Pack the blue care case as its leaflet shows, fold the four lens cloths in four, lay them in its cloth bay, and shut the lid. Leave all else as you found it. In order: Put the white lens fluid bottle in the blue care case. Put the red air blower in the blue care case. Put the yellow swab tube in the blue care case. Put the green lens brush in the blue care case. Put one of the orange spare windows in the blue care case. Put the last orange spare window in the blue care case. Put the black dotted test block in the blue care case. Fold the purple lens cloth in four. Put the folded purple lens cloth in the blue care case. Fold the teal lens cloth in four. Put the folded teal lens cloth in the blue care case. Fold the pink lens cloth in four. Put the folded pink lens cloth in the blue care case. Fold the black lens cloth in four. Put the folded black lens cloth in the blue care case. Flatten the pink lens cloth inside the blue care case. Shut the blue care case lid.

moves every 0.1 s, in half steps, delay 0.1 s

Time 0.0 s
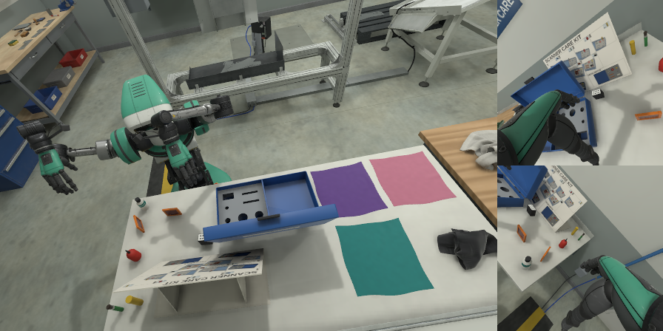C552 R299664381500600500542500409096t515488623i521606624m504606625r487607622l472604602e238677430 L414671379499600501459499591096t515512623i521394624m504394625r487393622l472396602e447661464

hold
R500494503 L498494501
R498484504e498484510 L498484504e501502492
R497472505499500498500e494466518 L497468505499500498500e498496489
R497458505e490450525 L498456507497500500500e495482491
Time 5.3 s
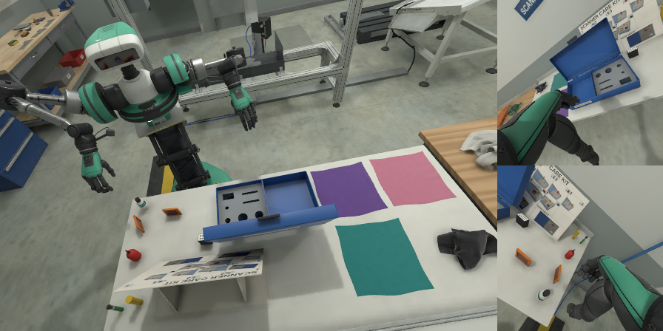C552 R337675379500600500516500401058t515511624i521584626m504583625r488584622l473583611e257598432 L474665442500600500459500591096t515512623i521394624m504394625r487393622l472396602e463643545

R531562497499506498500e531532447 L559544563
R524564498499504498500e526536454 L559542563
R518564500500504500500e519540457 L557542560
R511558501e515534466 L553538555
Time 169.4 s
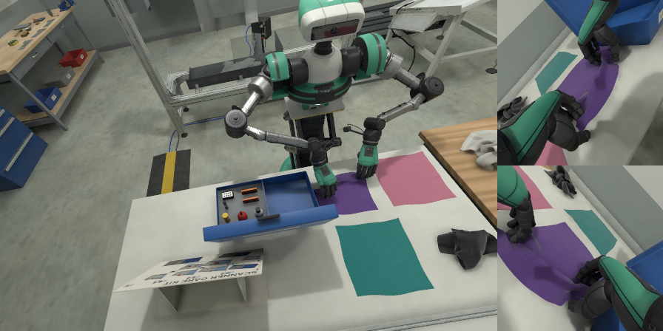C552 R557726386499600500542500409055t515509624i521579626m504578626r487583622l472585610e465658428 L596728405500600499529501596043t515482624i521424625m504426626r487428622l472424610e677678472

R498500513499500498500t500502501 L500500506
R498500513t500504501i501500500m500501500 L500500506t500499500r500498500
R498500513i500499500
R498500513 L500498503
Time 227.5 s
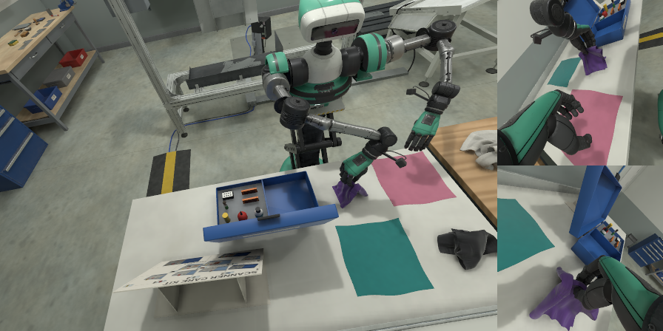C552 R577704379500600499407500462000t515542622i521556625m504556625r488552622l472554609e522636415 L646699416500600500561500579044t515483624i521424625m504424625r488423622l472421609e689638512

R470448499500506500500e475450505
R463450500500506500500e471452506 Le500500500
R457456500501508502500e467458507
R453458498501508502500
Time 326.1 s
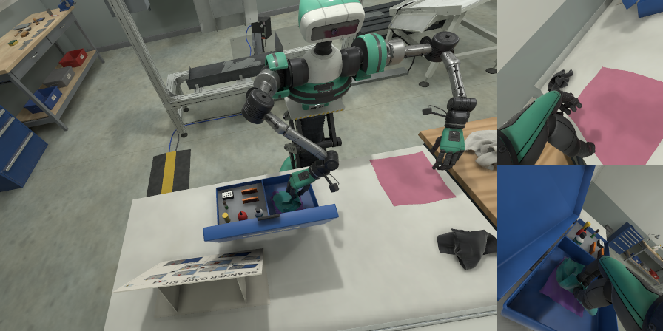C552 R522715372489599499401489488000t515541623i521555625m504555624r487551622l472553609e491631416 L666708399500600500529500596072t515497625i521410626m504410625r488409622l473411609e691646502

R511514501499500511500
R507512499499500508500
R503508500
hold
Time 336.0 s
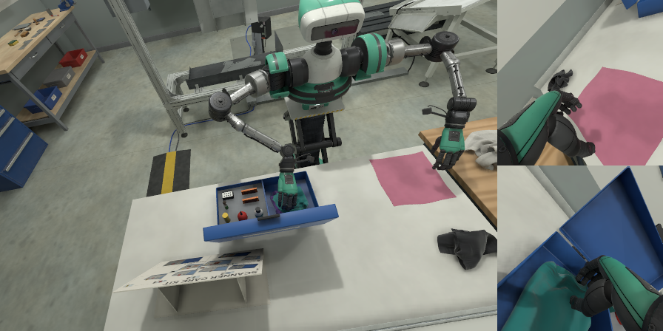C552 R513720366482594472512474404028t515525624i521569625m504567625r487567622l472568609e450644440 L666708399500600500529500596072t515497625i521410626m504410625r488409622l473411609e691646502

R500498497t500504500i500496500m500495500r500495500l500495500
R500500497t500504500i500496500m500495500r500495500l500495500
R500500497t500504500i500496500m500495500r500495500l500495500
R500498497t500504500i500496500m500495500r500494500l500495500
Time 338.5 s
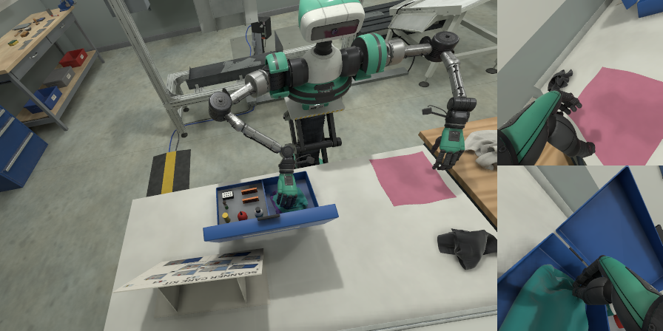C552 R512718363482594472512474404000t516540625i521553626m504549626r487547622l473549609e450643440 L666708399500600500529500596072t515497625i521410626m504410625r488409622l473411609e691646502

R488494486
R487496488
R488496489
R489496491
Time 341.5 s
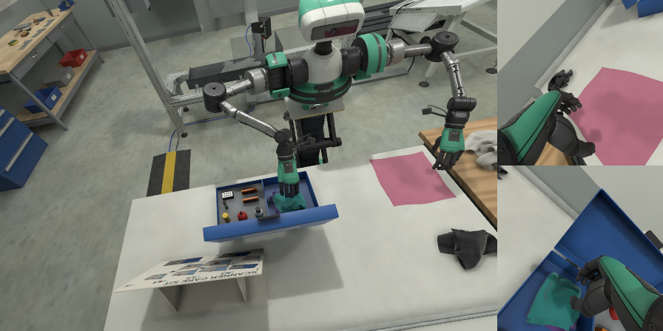C552 R518698372498600497512498401030t515524624i521569626m504569625r488570621l473572609e446636447 L666708399500600500529500596072t515497625i521410626m504410625r488409622l473411609e691646502

hold
R501498502
hold
hold
R515500503500498500500t500497500i500503500m500503500r500503500l500503500 L500502500t500499500i500501500m500501500r500501500l499497499
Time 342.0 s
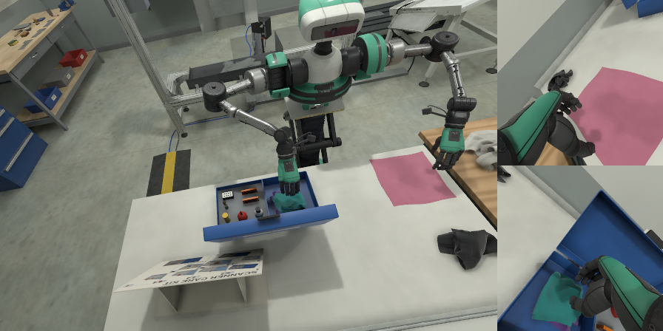C552 R518698373500600500512500401030t515524624i521569626m504569625r488570621l473572609e446636447 L666708399500600500529500596072t515497625i521410626m504410625r488409622l473411609e691646502

R534500505t500492500i500509500m500509500r500508500l500508500 L502504499t500496500i500502500
R553500510500496500500t500487500i500514500m500514500r500513500l500513500 L503508497t500499500i500501500
R566498512500494500500t500484500i500516500m500516500r500514500l500515500 L503508497502498499500t500496500i500502500m500502500
R580498513500494500500t500488500r500512500e542480453 L502510496t500501500i500499500m500501500
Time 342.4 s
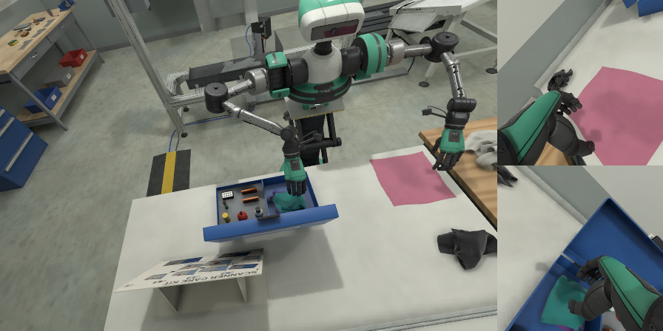C552 R528698374499600500515500401057t515511624i521583626m504583625r488583621l472586609e451634441 L666709398500600500529500596068t515494625i521411625m504411625r488410622l473410609e691647502

R590500515500494500500t500493500i500506500m500506500e552476447 L500510494500498500500i500499500m500499500
R597500517500492500500l500501499e562480444 L502514496501498502500i500499500m500499500
R598500516500492500500e566484445 L505512496
R597502517500492500500e568486450 L505512496500498500500
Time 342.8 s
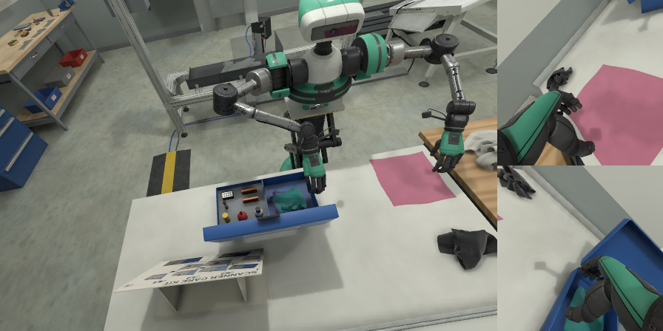C552 R546698378499600500520500402070t515504624i521589626m504589625r488590621l473588609e463630430 L666712397500600501527499596070t515495625i521411626m504411625r488410622l473410609e691648500

R597506517499492498500e573488453 L503512495500496500500
R597510517499492498500e576494456 L500514494
R597512517500494500500 L502512496
R595516516500494500500 L502514496502498499500
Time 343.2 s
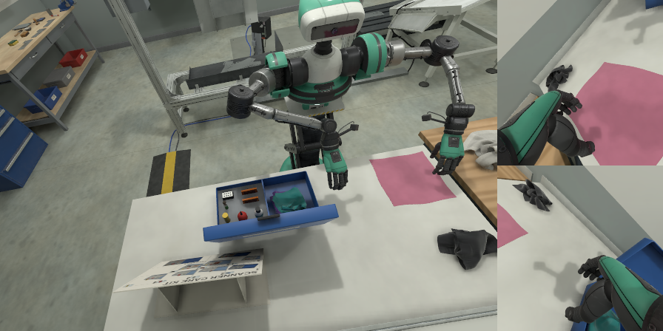C552 R566700381499600500525500403070t515504624i521589626m504589625r488590621l473588610e479628421 L667715396500600501526499597070t515495625i521411626m504411625r488410622l473410609e691650499

R597516514502492499500 L502510496
R595518516502492499500 L500512497500498500500
R594518517500492500500 L502512499
R595516516499492498500 L502512499
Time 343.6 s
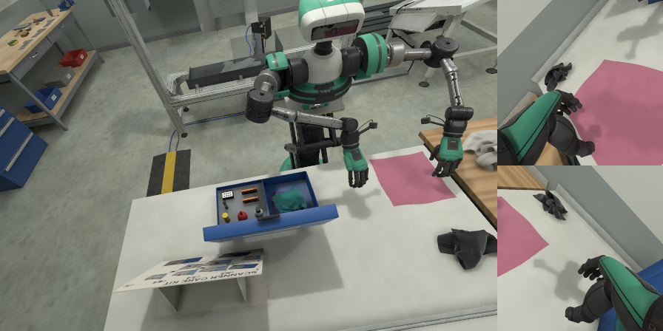C552 R586704385499600501530501405070t515504624i521589626m504589625r488590621l473588610e496631415 L667717396500600501524499597070t515495625i521411626m504411625r488410622l473410609e691651498

R595518516499492498500 L502512499
R595518516500492500500 L500514500
R594518517500492500500 L500514500
R592518515500494500500 L500514500
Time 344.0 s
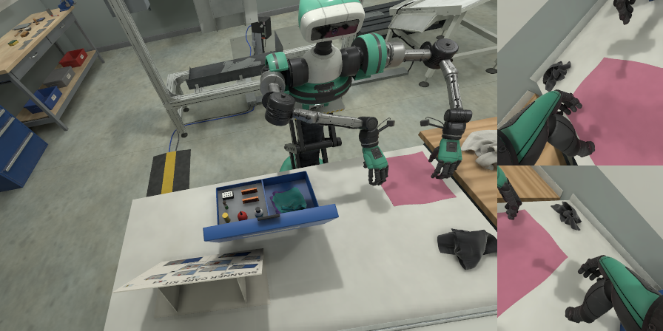C552 R605708388498600501535502406070t515504624i521589626m504589625r488590621l473588610e514635414 L667720395500600502524499597070t515495625i521411626m504411625r488410622l473410609e690652498

R587520515499494498500 L500512500
R576526514499494498500e566542509 L500512500
R562532510499494498500e549560508 L500510500
R545540509e533568508 L498508501
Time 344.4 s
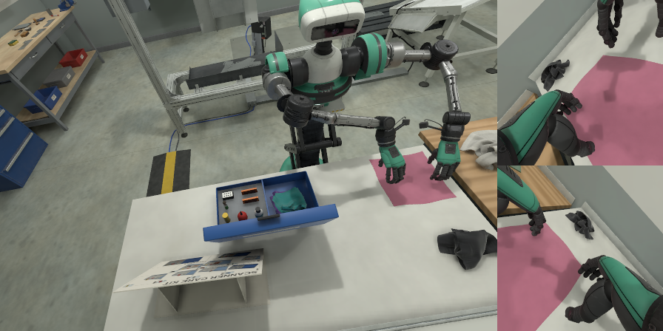C552 R621713391498600501539502408070t515504624i521589626m504589625r488590621l473588610e528643416 L668723395500600501524499597070t515495625i521411626m504411625r488410622l473410609e690653497

R531544505500498500500e526562509 L497506500
R522542505500498500500e516556510 L497506500
R517536504e511550509 L500506500
R511528504e508540509 L500504500
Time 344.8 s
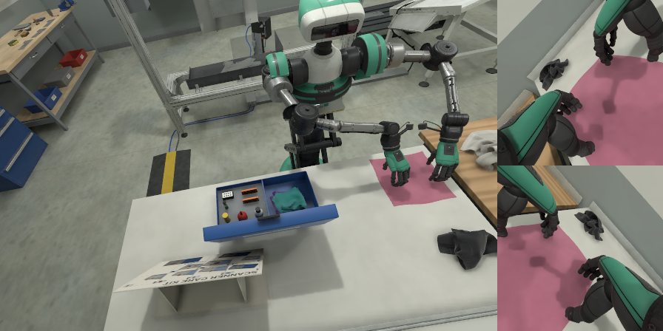C552 R627721392498600501540502408070t515504624i521589626m504589625r488590621l473588610e533655418 L668724395500600501524499597070t515495625i521411626m504411625r488410622l473410609e690653497

R508520503e505528506 L500502500
R504510502e503514503
hold
hold
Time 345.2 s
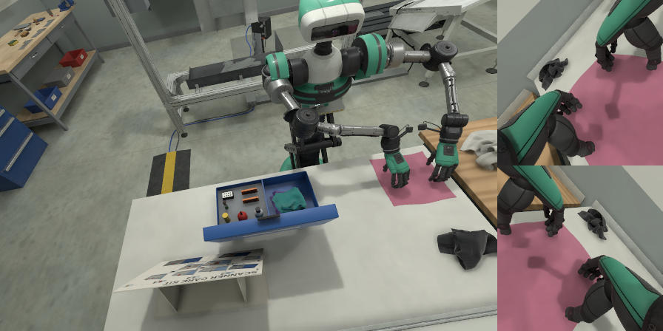C552 R628724393499600501540502408070t515504624i521589626m504589625r488590621l473588610e534658419 L668724395500600501524499597070t515495625i521411626m504411625r488410622l473410609e690653497

hold
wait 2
R502504499 L500506500
R500510497e498518504 L499510498
R500512497e497524505 L499514498
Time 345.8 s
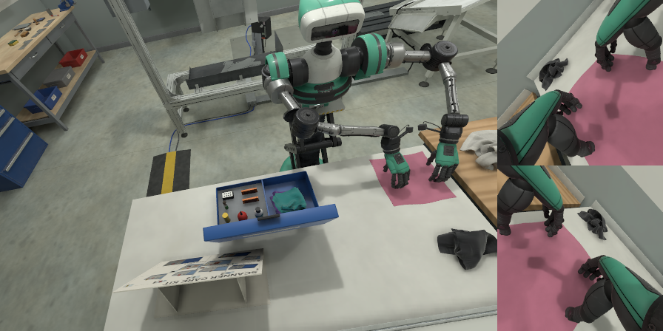C552 R628725392499600501540502408070t515504624i521589626m504589625r488590621l473588610e534660419 L667726395500600501524499597070t515495625i521411626m504411625r488410622l473410609e690654496

R499512498499498498500e495524504 L500512497
R500510500e497520503 L502512499
R500510500500500500500e498520504 L500510500
R500506500 L498508501
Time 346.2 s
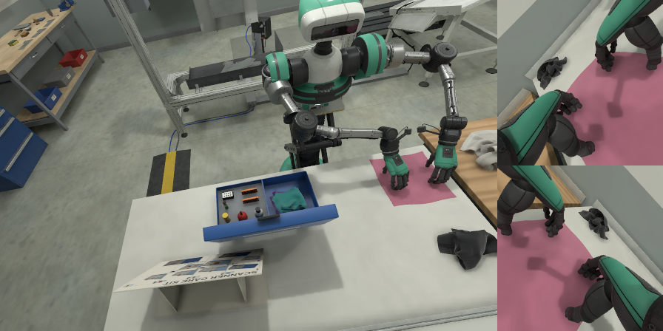C552 R628727392500600501541501409070t515504624i521589626m504589625r488590621l473588610e533664420 L668727395500600501524499597070t515495625i521411626m504411625r488410622l473410609e690655496

hold
hold
R499504498
R499506498i500500499e498514504
Re500520506
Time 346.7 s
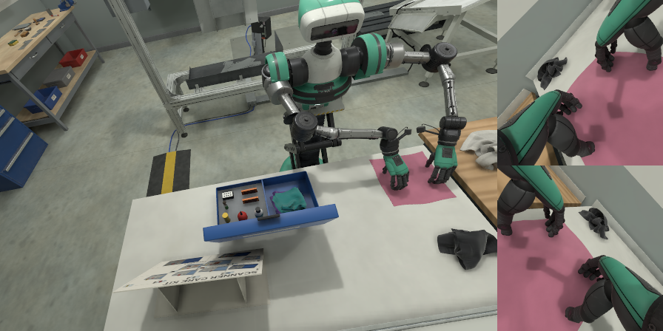C552 R628727392500600500541500409070t515504624i521589626m504589625r488590621l473588610e533665420 L668728395500600500524500597070t515495625i521411626m504411625r488410622l473410609e690655496

R498508501 Lm500499501
hold
hold
Ri500500501
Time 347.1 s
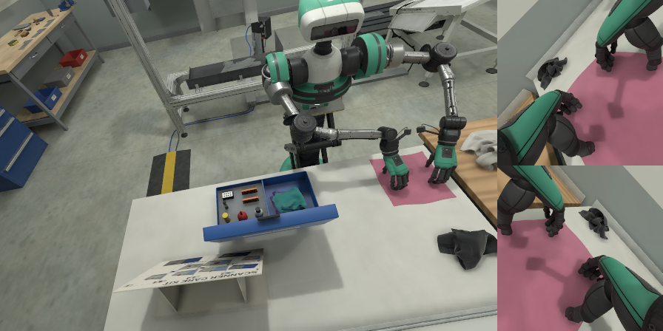C552 R628727392500600500541500409070t515505624i521589626m504590625r488590621l473588610e533667421 L668728395500600500524500597070t515496625i521411626m504411625r488410622l473410609e690655496

hold
Rt500503500i500495500m500497501r500497500l499500500 Lt500498500i500502500m500502501r500503500l500502500
Rt500509500i500490500m500491501r500491500l500495500 Lt500492500i500508500m500508500r500508500l500508500
Rt500512500i500489500m500488500r500488500l500492499 Lt500489500i500511500m500512500r500512500l499510500
Rt500512500i500488500m500488500r500488500 Lt500489500i500511500m500512500r500512500l499508499
R499508498t500511500i500488500m500488500r500488500l499497498 Lt500490500i500512500m500512500r500512500l499509499
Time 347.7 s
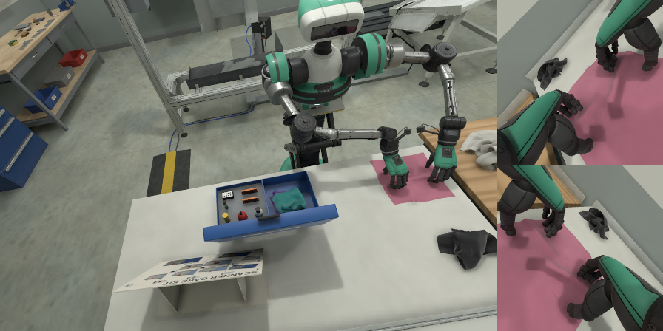C552 R628727392500600500541500409050t515514624i521580626m504579625r488578621l473578610e533667421 L667727395500600501524499597051t515487625i521420626m504421625r488422622l473421609e690655496

Rt500510500i500488500m500488500r500488500l499494499 Lt500490500i500512500m500512500r500512500l500511500
Rt500510500i499487500m500488500r500490500l500489500 Lt500490500i500513500m500512500r500510500l500511500
Rt500510500i499493499m500495500r500495500l500489500 Lt501489500i499507500m500505500l500505500
Rt500503500i499491499m500496500r500497500l500495500 Lt501496500i499505499m500504500l500503500
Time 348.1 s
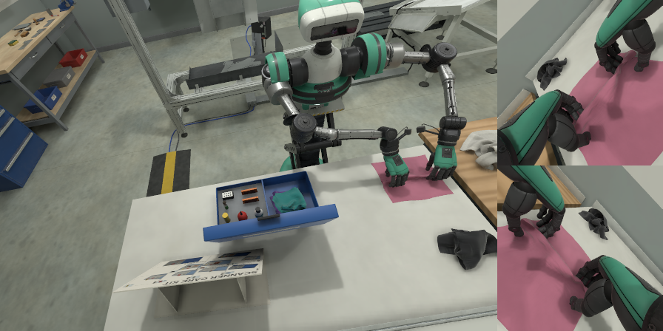C552 R628726392500600500541500409027t515526624i522570626m504566625r488565622l472568609e533667421 L667727394500600500525500597028t515475625i522430626m504434625r488435622l472433609e690655496

Rt500504500l500497500 Lt500495500i499502499
Rt500503499i500496499r500496500l500496500 Lt500497499i499506499r500505500l500505500
Rt501509498i500494499m500497499r500495500l500495500 Lt500492498i500508499m500502499
Rt501514496i499492498m500496499l500496500 Lt501487496i500510498m500504499r500504500l500504500
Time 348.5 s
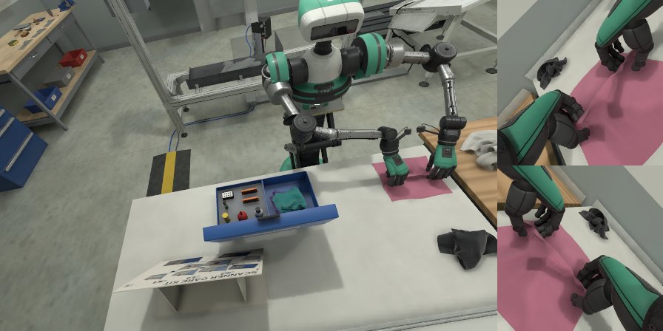C552 R628727392500600500541500409014t515534623i521564625m504562625r488560622l472563609e533667421 L667728395500600501524499597015t515467623i521436625m504437625r488440622l472438609e690655496

Lt501488497i500509498r500502500
Rm500497499r500498500l500498500 Lt501493498r500502500l500502500
Rt499490503i500503501m500503501r500505500l500504500 Lt500499500m500501500r500502500l500502500
Rt499488504i501505502m500504502r500505500 Lt499503501i499501500r500503500l500503500
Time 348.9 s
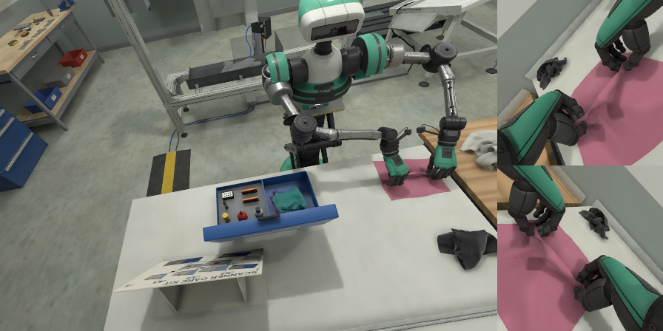C552 R628727392500600501541501409005t516540621i521560624m504560624r488560622l472562609e533667421 L667728395500600501524499597003t516459621i521442624m504440624r488442622l472440609e690655496

Ri501506502m500504501 Lt499506502i499500501m500500501
Lt499506502i500499501
Rt500496501 Ll500501500
R502500499500500500500t500496501i500504502 L502502499500500500500r500501500l500501500
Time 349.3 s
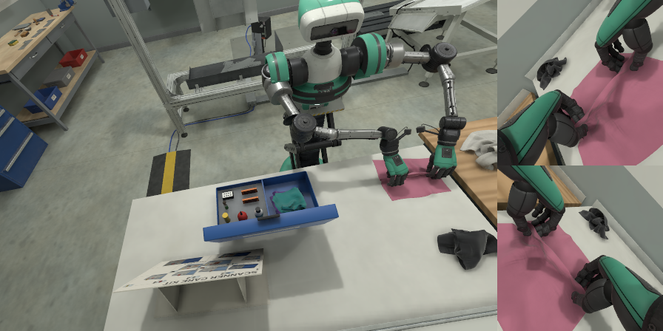C552 R628727392500600501541501409016t515532624i521563625m504564625r488564622l472565609e533667421 L667728395500600501524499597009t515465623i521442625m504441625r488444622l472442609e690655496

hold
Ll500501500
Rt500500499i500502500
Rm500499500
Rt500501500
Rt499491500i500501500 Lt500501500
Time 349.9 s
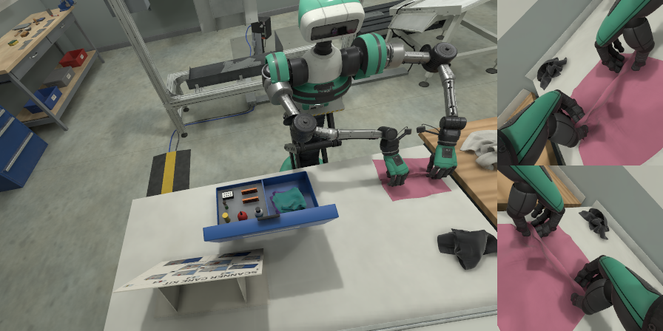C552 R628726392500600500541500409019t515530624i521565626m504563625r488564622l472565609e533667421 L667728395500600501524499597009t515465623i521442625m504441625r488445622l472443609e690655496

Rt498488501
Rt499489500 Lt500501501
Rt499488500 Lt500501501
hold
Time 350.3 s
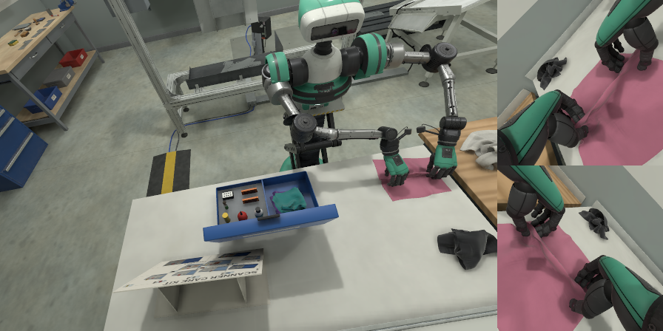C552 R628726392500600500541500409032t513516625i521565626m504563625r488564622l472565609e533667421 L667728395500600501524499597010t515466624i521441625m504441625r488445622l472444609e690655496

Rt499494500 L500502500r500501500
Ll500501500
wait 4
R500502500
hold
R500504500497500500500
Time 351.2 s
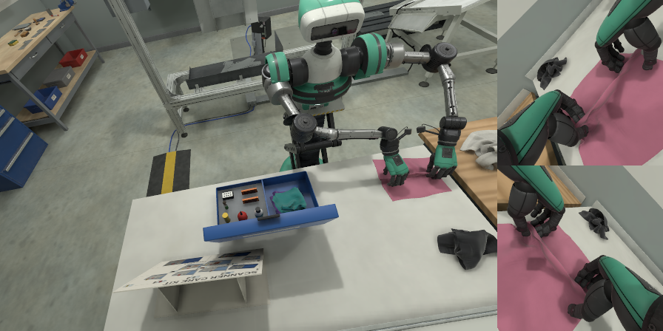C552 R628726392500600500541500409038t513511625i521565626m504563625r488564622l472565609e533667421 L667728395500600501524499597010t515466624i521441625m504441625r488446622l472444609e690655496

hold
hold
hold
R498504501499500498500
hold
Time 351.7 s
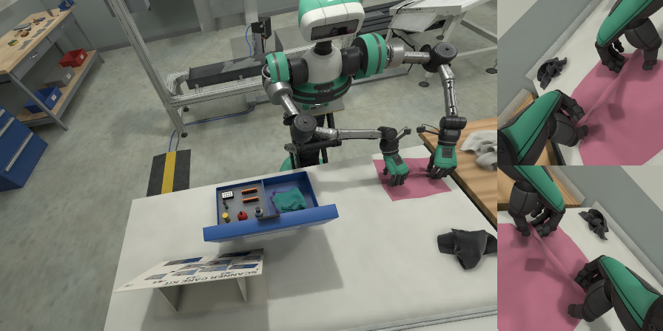C552 R628726392500600499541499409038t512510625i521565626m504563625r488564622l472565609e533667420 L667728395500600501524499597010t515466624i521441625m504441625r488446622l472444609e690655496

R501504502499500498500
R501504502
R501504502497500500500
hold
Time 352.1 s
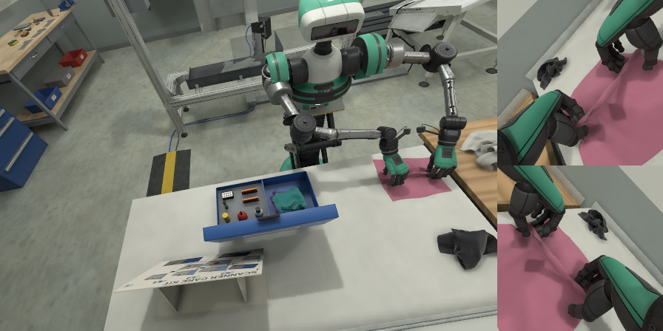C552 R629726392501600498541498409038t512511624i521566626m504563625r488564622l472565609e533667420 L667728395500600501524499597010t515466624i521441625m504441625r488446622l472444609e690655496

R500506500497500500500
Rt501500500
R498506501
R498506501496500498500
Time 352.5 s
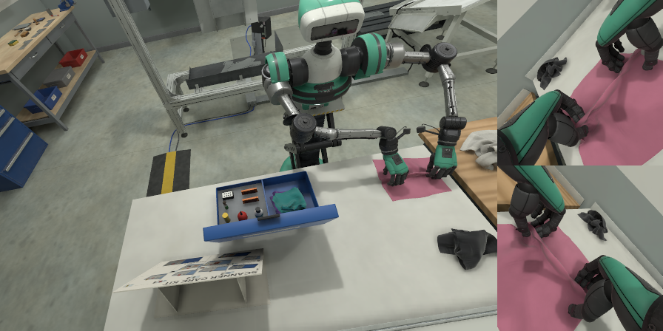C552 R628726392501600497541497409038t512511624i521566626m504563625r488564622l472565609e533667420 L667728395500600501524499597010t515466624i521441625m504441625r488446622l472444609e690655496

hold
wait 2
Rt501509501
hold
Rt501510501
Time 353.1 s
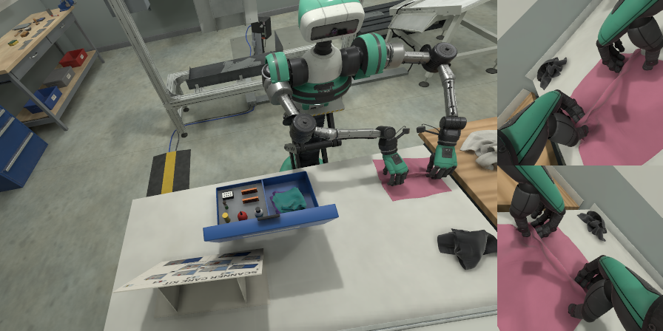C552 R628726392501600496541496409037t512513625i521566626m504563625r488564622l472565609e532667420 L667728395500600501524499597010t515466624i521441625m504441625r488446622l472444609e690655496

Rt502512500 Lm500501500
Rt502512499
Rt503512499
Rt503512499
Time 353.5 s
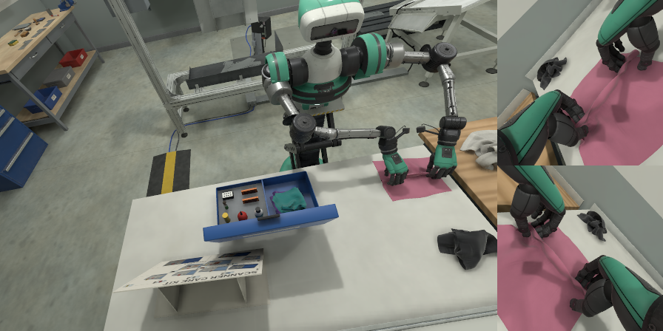C552 R628726393501600496541496409025t513524625i521566626m504563625r488564622l472565609e532667420 L667728395500600501524499597010t515466624i521441625m504441625r488446622l472444609e690655496

Rt503512498
Rt503512498
Rt503511498
Rt501503500
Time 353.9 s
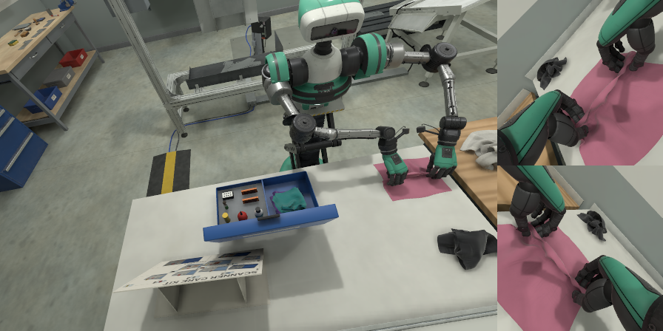C552 R628727392502600496541495409009t516540623i521565626m504563625r488564622l472565609e532667420 L667728395500600501524499597010t515466624i521441625m504442625r488446622l472444609e690655496

Rt499495501
Rt499492502
Rt499493501
Rt498491502
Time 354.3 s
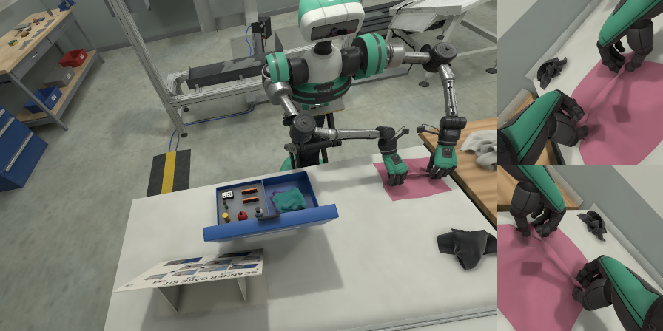C552 R628727392502600496540495409012t516537623i521565626m504563625r488564622l472565609e532667420 L667728395500600501524499597010t515466624i521441625m504442625r488446622l472444609e690655496

R501504502t499497501i500496499m500499500r500498500l500498500 Lt500499500i500501500
Rt499501501i500493499m500495500r500495500l500495500 Lt501495499i500503500m500501500
Rl500495500 Lt501490497i500505499m500503499r500501500
R500504500t500502501i500495500m500495500r500495500l500495500 Lt501487496i499507498m500504499l500501500
Rt500503500i500496500m500495500r500495500l500495500 Li499506498r500502500
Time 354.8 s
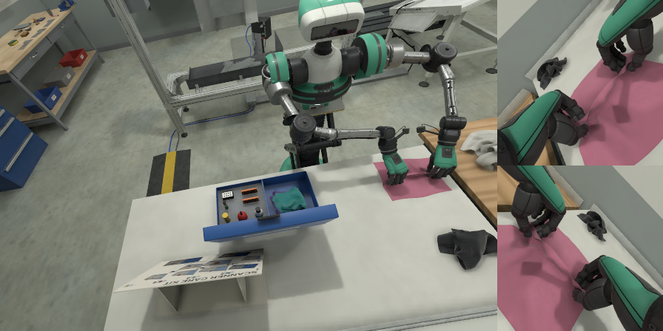C552 R629726393502600496541495409006t515538624i521559625m504559625r488559622l472561609e532667420 L667728395500600501524499597001t516460623i521444624m504443624r488446622l472444609e690655496

Rt500503500i500495500m500495500r500495500l501495500 Ll500501500
Rt500504500i500495500m500495500r500495500l501494500 Lt501492497m500503499l500501500
Rt500504500i500495500m500495500r500495500l500495500 Li500506498
Rt500505500i500494499m500495500r500495500l500495500
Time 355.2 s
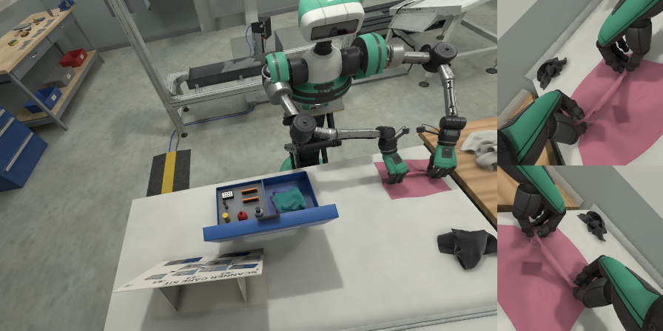C552 R629726392502600496541495409000t515540625i522555626m504553626r487553622l472554609e532667420 L667728395500600501524499597000t515459623i520445624m504445624r488448622l472446609e690655496

Rt500501499i499492498m500493499r500495500l500496500
Rt500504499i499496499m500497499 Lt501491497
Rt501511496i499493497m500496497
Rt502517495i499491497m500495497 Lr500501500
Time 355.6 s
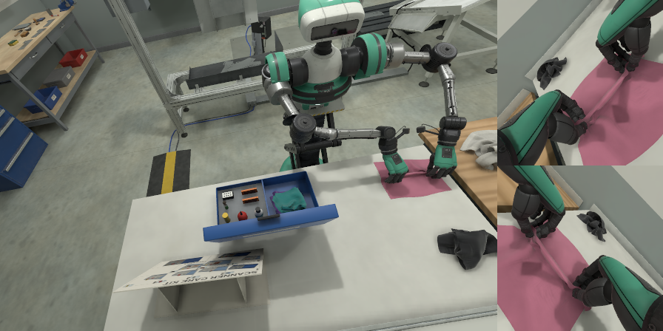C552 R629726392502600496540495409000t515539625i521553626m504552626r487547622l472549609e532667420 L667728395500600501524499597000t516459623i521445625m504445624r488448622l472446609e690655496

Rt502519493i499489496 Ll500501500
Rm501494497
hold
hold
